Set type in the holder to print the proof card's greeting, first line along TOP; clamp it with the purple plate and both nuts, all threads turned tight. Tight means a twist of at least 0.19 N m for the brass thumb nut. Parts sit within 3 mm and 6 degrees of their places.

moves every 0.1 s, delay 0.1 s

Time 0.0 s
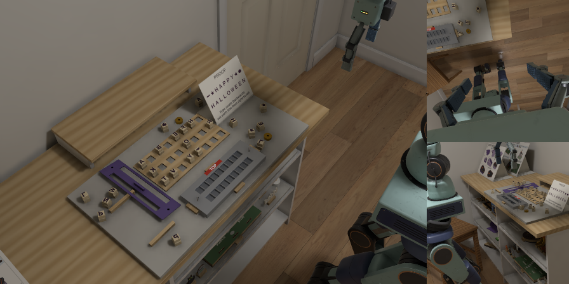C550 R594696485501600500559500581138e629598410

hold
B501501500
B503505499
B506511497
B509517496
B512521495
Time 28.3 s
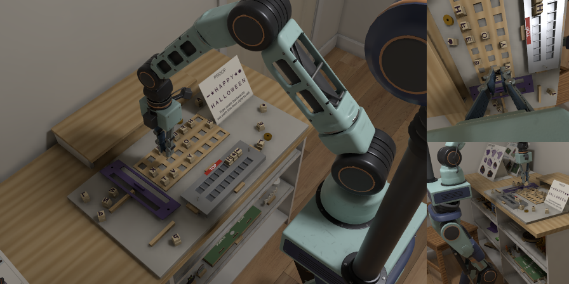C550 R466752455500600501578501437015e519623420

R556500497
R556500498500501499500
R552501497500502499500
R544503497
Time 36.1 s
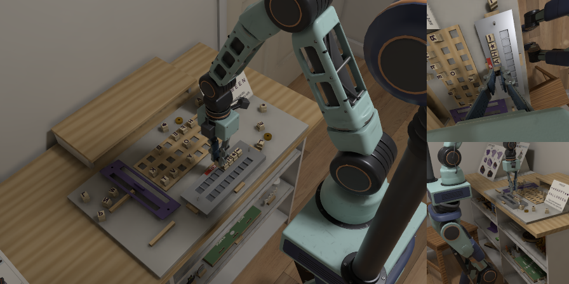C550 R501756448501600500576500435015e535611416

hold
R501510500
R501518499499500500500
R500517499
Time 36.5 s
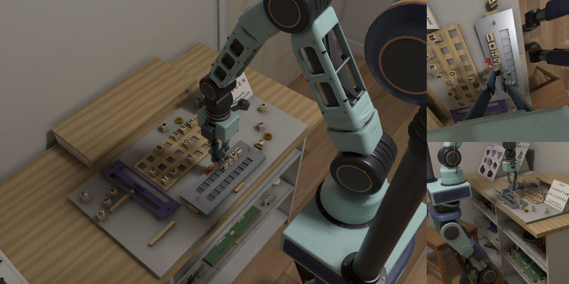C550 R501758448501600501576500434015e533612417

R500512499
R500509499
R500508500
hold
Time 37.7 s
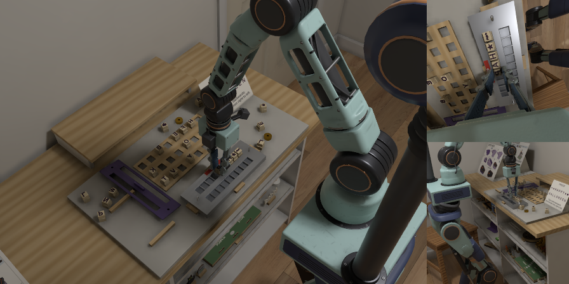C550 R501765448501600500576499435024e529616421

R494481497500501500500
R481480491500504500500
R467486485500507500500
R456494481500508500500
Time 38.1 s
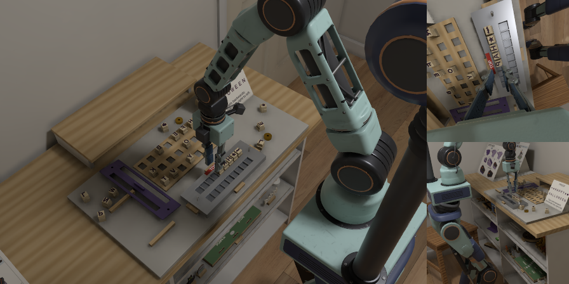C550 R495757445500600500573500431024e532613416

R450499477500510500500
R448500476500510500500
R450500477500510500500
R450500477499510500500
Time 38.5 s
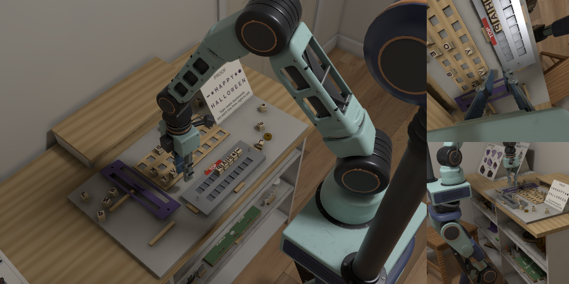C550 R474756436501600500562500422024e522617408

R450500477499510501500
R449500477500510501500
R449500477500510501500e477520487
R449500477500510501500e477523489
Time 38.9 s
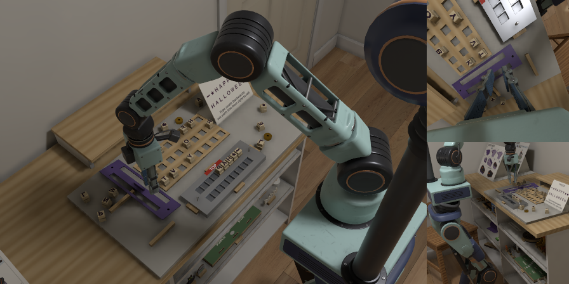C550 R451756426501600500549499413024e511625401

R451501479500509501500
R452501478500509501500
R456502480500509501500
R464505484500507501500
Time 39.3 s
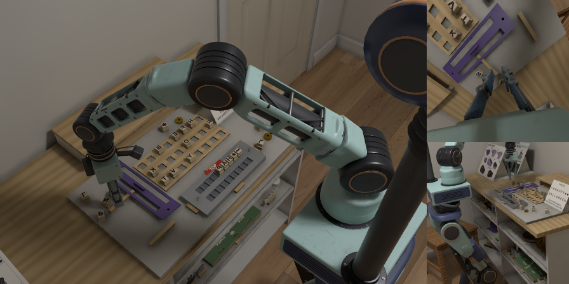C550 R430756416501600500536500407024e500636395

R475508489500505501500
R486509494
R494509498500501501500
R499508500
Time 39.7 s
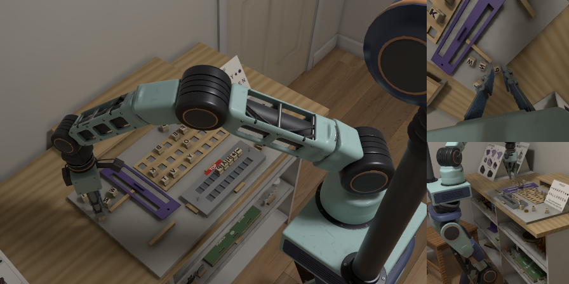C550 R420760412501600500530500405024e494646393

R500505500
hold
hold
R500503502500502500500
R501506503500503500500
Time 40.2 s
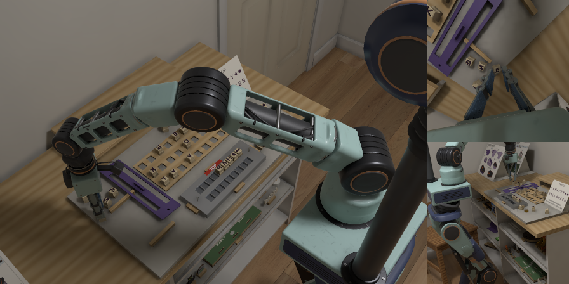C550 R420762412500600500530500405024e493647393

R500508503500503500500
R500509501
R500509500
R500508499500500500484
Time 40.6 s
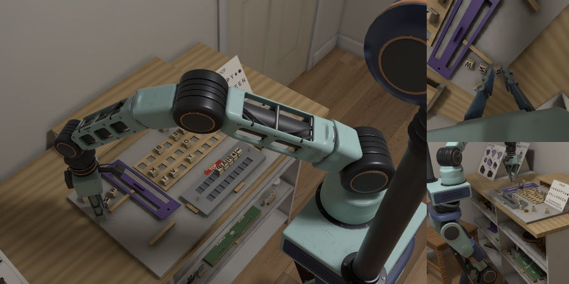C550 R420765413500600500526500403024e492649393

R500505500
hold
R500500500
hold
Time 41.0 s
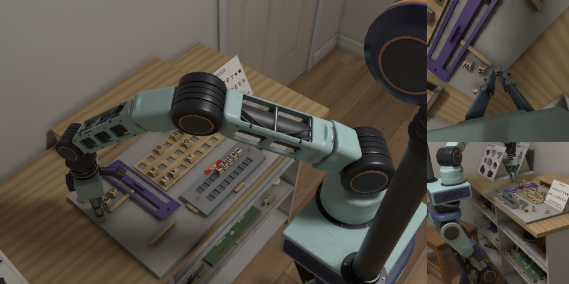C550 R420767413500600500526500403015e492650393

hold
R500498500
R500488500
R501477501500498500500
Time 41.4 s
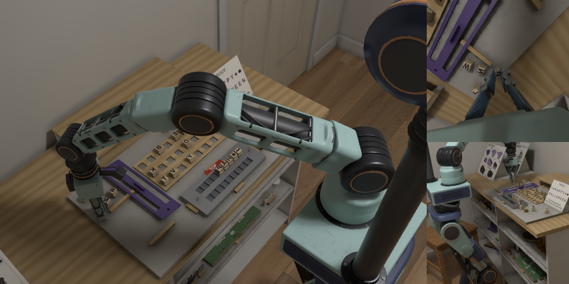C550 R420767413500600500526500403015e492650393

R507469503500489500500
R515468506500479499500
R524477510500467499500
R531489513500457500500
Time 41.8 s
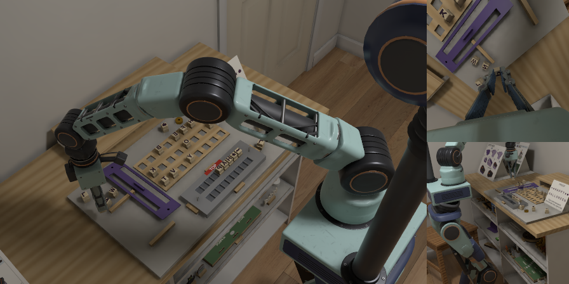C550 R424755414500600500542500409015e497641394

R534497514500454500500
R534499514500453500500
R534500514501452499500
R533500514500453499500
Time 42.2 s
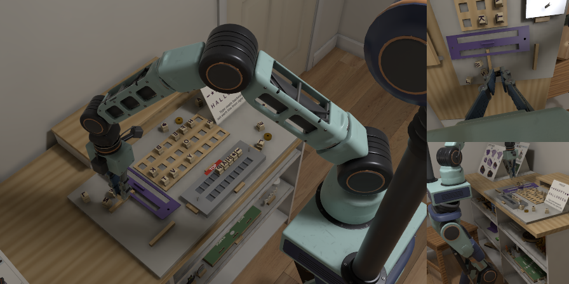C550 R438752420500600500590500455015e506629402

R533500514500453499500e521485525
R534500515500453500500
R534500514500453500500
R534500514500452499500
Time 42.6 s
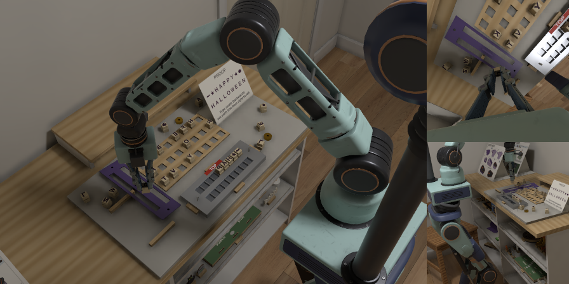C550 R453752426500600501597500525015e516622412

R534500514500452499500
R533500514500453499500
R533500514500452500500
R534500514500452500500
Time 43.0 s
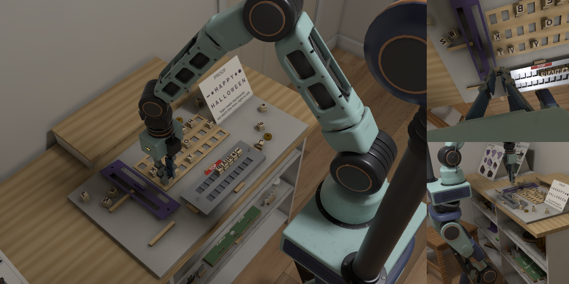C550 R468752432500600500556500583015e526618420

R534500514500453499500
R534500514500453499500
R532500514500454500500
R532501514500454500500
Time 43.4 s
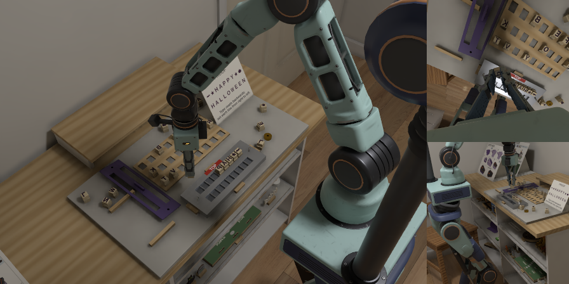C550 R483752438500600500487500599015e537614427

R529503512501460499500
R523504510501467499500
R515506506500478499500
R509507503500488499500
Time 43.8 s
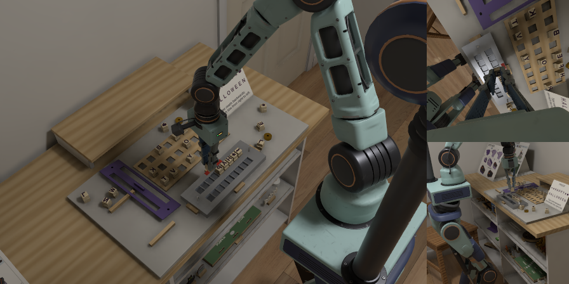C550 R495753443500600501433500574015e547613432

R503507502500494500500
R501506500
R500504500
hold
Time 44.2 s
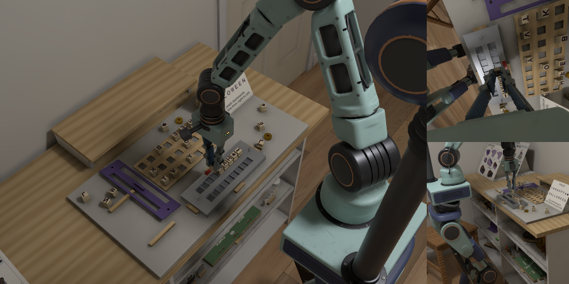C550 R497756444501600500424500566015e547615435

hold
hold
hold
R500509500
R501518499
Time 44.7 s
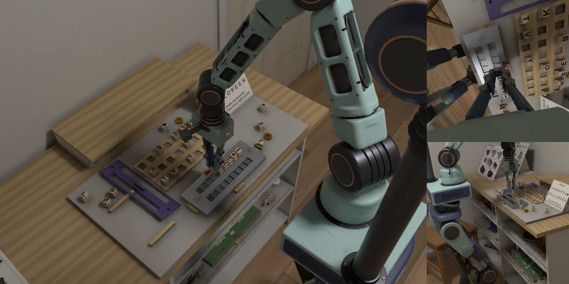C550 R497757444501600500425500566015e547615435

R500518499
R500512499
R500509500
R500507500
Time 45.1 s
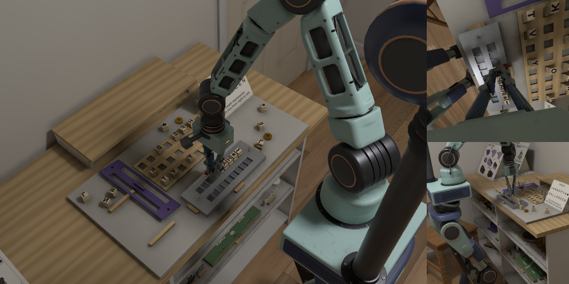C550 R497764444501600500425500566015e542618437

R500504500
hold
hold
R501501500500500500510
R501501500500500500509
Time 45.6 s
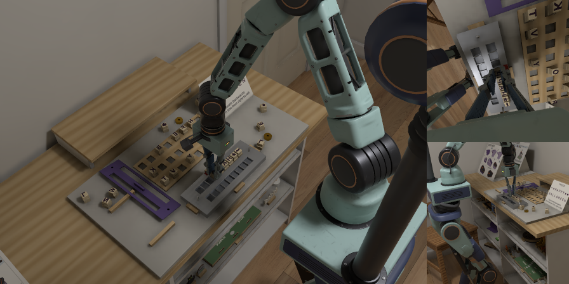C550 R497765444501600500425500566015e541619438

hold
hold
R499495500
R499487500
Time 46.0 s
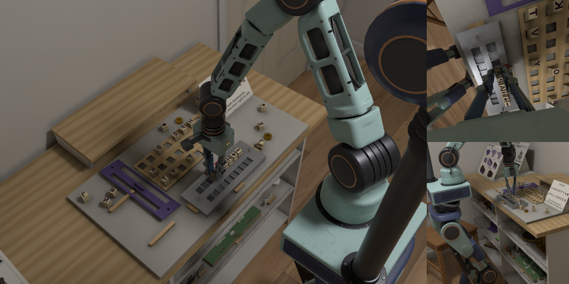C550 R498765444501600500425500566024e541619438

R495481505e514494500
R486480513
R476486523
R468494529
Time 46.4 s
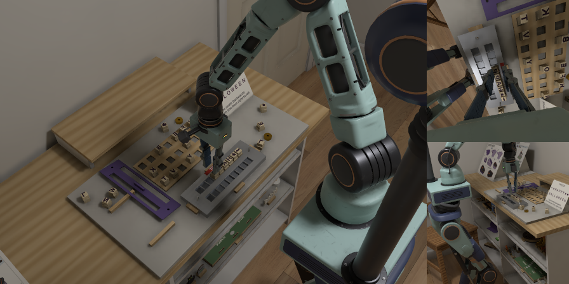C550 R495758447500600501425500566024e545617438

R467501529
R472506525
R481509517
R490509509
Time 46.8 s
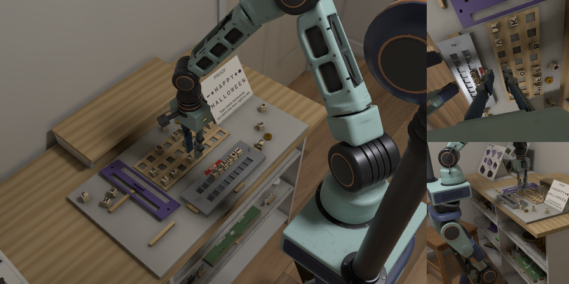C550 R482758459501600500425501566024e541625445

R497508504
R499507501
R499505500500499501500
hold
